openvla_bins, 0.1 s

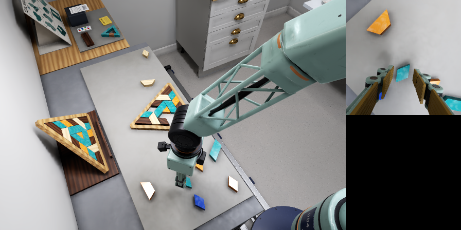R 42 225 880, 1 58 81, 34 -77 54, 50. Base. Camera 926, -1 -58 -81

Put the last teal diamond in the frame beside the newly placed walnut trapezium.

128 130 131 128 128 128 73 128 128 128
